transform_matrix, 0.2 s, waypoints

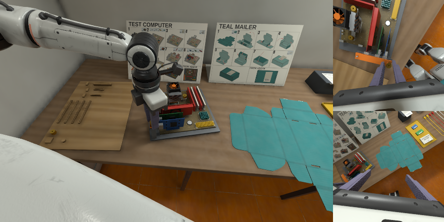R 369 -219 389, 42 3 -91, -34 -92 -19, 128. L 390 192 120, 1 0 -100, -58 -81 0, 28. Base. Camera 141 31 529, 59 26 -77, 40 -92 0
right matrix: 0.839 -0.341 0.423 0.369 -0.388 -0.921 0.026 -0.219 0.381 -0.186 -0.906 0.389; gripper: 0.128
left matrix: 0.814 -0.580 0.005 0.390 -0.580 -0.814 0.002 0.192 0.003 -0.005 -1.000 0.120; gripper: 0.028
base: 0.000 0.000 0.000

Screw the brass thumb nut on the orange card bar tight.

left matrix: 0.990 -0.139 0.001 0.391 -0.139 -0.990 0.002 0.193 0.000 -0.002 -1.000 0.120
